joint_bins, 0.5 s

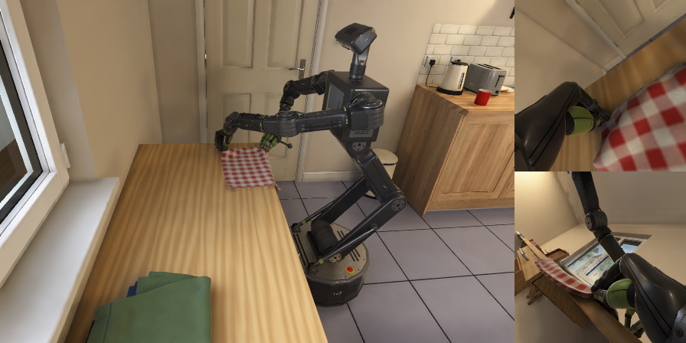R joints 45 63 -109 94 41 69 -12, 350 -168 812, 56 75 -34, -7 45 89, 0, tips 11 43 124, 22 49 125, 2 54 127, -13 47 122, -27 49 110. L joints 76 -13 -95 36 99 -43 -40, 570 -175 815, 14 4 -99, -19 98 1, 0, tips 13 -55 121, 22 -49 125, 3 -47 126, -13 -47 122, -28 -49 110. Torso joints 393. Base. Camera 690 1320 1574, -17 -85 -51, -99 16 5

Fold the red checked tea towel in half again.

128 128 128 128 128 128 128 0 128 128 128 128 128 128 128 128 128 128 128 128 128 128 128 133 129 129 133 126 125 134 0 128 128 128 128 128 128 128 128 128 128 128 128 128 128 128 128 128 128 128
